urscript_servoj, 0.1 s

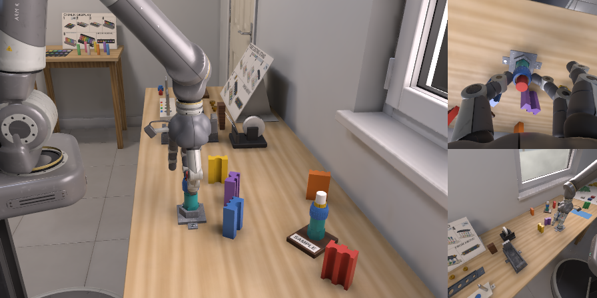R joints 10 4 -13 132 -12 51 -118, 398 -142 103, 0 0 -100, 16 99 0, 35, tips 0 -31 175, 30 95 176, 0 27 178, -30 95 176. Torso joints 629. Base. Camera 125 -912 557, 39 82 -41, 91 -42 2
servoj([0.1805, 0.0749, -0.2222, 2.3092, -0.2115, 0.8886, -2.0615])
rq_move(197)
set_thumb([0.000, -0.031, 0.175])
set_index([0.030, 0.095, 0.176])
set_middle([0.000, 0.027, 0.178])
set_ring([-0.030, 0.095, 0.176])
set_torso([0.629])
set_base([0.000, 0.000, 0.0000])

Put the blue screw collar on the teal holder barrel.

servoj([0.1820, 0.0875, -0.2216, 2.3144, -0.1997, 0.8653, -2.0600])
rq_move(222)
set_thumb([0.000, -0.012, 0.170])
set_index([0.030, 0.094, 0.176])
set_middle([0.000, -0.002, 0.167])
set_base([0.000, 0.000, 0.0002])
